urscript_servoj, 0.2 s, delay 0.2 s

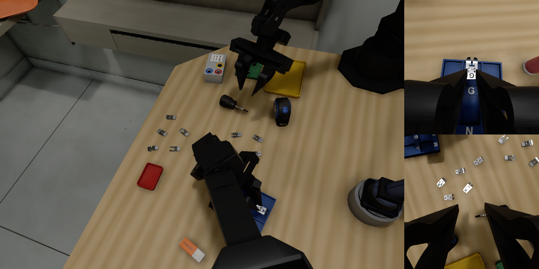R joints 44 10 98 16 54 138, 362 -116 136, 9 39 -92, 98 -20 0, 34. L joints 49 30 90 24 88 38, 241 129 44, -59 5 -81, 8 100 0, 11. Camera 228 331 645, 30 -45 -84, -89 -45 -7
servoj([0.7677, 0.1691, 1.7081, 0.2766, 0.9366, 2.4151]) # right
rq_move(124) # right
servoj([0.8623, 0.5258, 1.5637, 0.4254, 1.5361, 0.6607]) # left
rq_move(213) # left

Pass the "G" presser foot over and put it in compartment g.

servoj([0.8635, 0.5301, 1.5687, 0.4222, 1.5292, 0.6554]) # left
rq_move(252) # left
